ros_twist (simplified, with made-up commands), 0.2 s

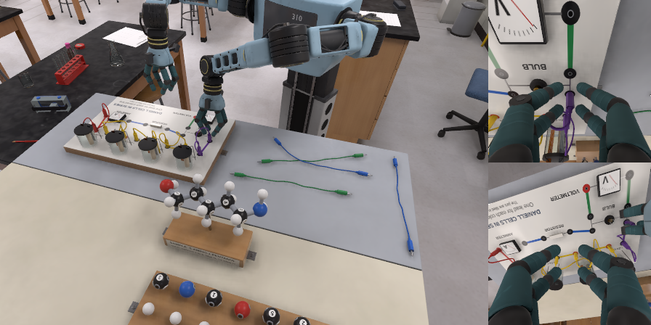R 452 -255 1045, 14 3 -99, -17 98 1, 23, tips 19 -20 131, 19 20 131, -19 20 131, -19 -20 131. L 392 -94 912, 25 13 -96, -41 91 1, 17, tips 19 17 131, 19 -16 131, -19 -17 131, -19 17 131. Base. Camera 954 539 1585, -54 -46 -70, -66 75 2

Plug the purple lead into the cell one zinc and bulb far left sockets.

right_twist: {linear: {x: 0.006, y: -0.010, z: -0.008}, angular: {x: 0.01, y: 0.62, z: -0.86}}
right_gripper: {position: 0.024}
right_thumb: {thumb_x: 0.000, thumb_y: 0.000, thumb_z: 0.000}
right_index: {index_x: 0.000, index_y: 0.000, index_z: 0.000}
right_middle: {middle_x: 0.000, middle_y: 0.000, middle_z: 0.000}
right_ring: {ring_x: 0.000, ring_y: 0.000, ring_z: 0.000}
left_twist: {linear: {x: -0.023, y: -0.007, z: 0.036}, angular: {x: 0.00, y: 0.00, z: 0.00}}
left_gripper: {position: 0.021}
left_thumb: {thumb_x: 0.000, thumb_y: 0.006, thumb_z: 0.000}
left_index: {index_x: 0.000, index_y: 0.000, index_z: 0.000}
left_middle: {middle_x: 0.000, middle_y: 0.000, middle_z: 0.000}
left_ring: {ring_x: 0.000, ring_y: 0.000, ring_z: 0.000}
cmd_vel: {linear: {x: 0.000, y: 0.000}, angular: {z: 0.00}}
